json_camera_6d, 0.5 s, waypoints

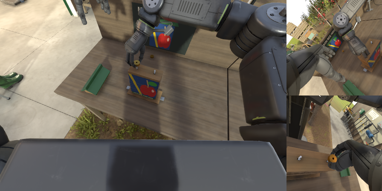R -27 -141 448, 0 48 88, -77 56 -30, 20, tips 12 23 104, 20 56 105, 5 56 105, -8 35 47, -18 35 43. L -143 -244 317, -1 47 88, -66 66 -36, 73, tips 12 3 105, 18 -82 106, 4 -83 106, -10 -83 102, -23 -82 89. Base. Camera 565, 0 -47 -88
{"right": {"position": [-0.027, -0.141, 0.448], "rotation": [0.636, 0.678, -0.368, -0.772, 0.559, -0.304], "gripper": 0.020, "thumb": [0.012, 0.023, 0.104], "index": [0.020, 0.056, 0.105], "middle": [0.005, 0.056, 0.105], "ring": [-0.008, 0.035, 0.047], "little": [-0.018, 0.035, 0.043]}, "left": {"position": [-0.143, -0.244, 0.317], "rotation": [0.754, 0.581, -0.307, -0.657, 0.662, -0.359], "gripper": 0.073, "thumb": [0.012, 0.003, 0.105], "index": [0.018, -0.082, 0.106], "middle": [0.004, -0.083, 0.106], "ring": [-0.010, -0.083, 0.102], "little": [-0.023, -0.082, 0.089]}, "base": [0.000, 0.000, 0.000]}

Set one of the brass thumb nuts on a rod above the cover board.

{"right": {"position": [-0.028, -0.137, 0.455], "rotation": [0.636, 0.678, -0.368, -0.772, 0.559, -0.304], "gripper": 0.005, "thumb": [0.014, 0.036, 0.101], "index": [0.019, 0.049, 0.103], "middle": [0.005, 0.049, 0.103], "ring": [-0.008, 0.035, 0.048], "little": [-0.018, 0.035, 0.043]}, "left": {"position": [-0.143, -0.244, 0.317], "rotation": [0.754, 0.581, -0.307, -0.657, 0.662, -0.359], "gripper": 0.073, "thumb": [0.012, 0.003, 0.105], "index": [0.018, -0.082, 0.106], "middle": [0.004, -0.083, 0.106], "ring": [-0.010, -0.084, 0.102], "little": [-0.023, -0.082, 0.088]}, "base": [0.000, 0.000, -0.001]}
